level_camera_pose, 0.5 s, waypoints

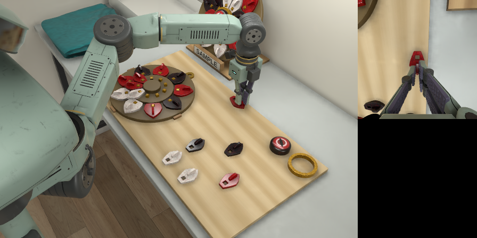R 184 742 835, 0 100 0, 83 0 55, 7. Base. Camera 787, -1 71 71, 100 2 0
R546685459500600500583500555007 B500500500

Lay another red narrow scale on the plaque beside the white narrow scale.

R546682459500600500583500555004
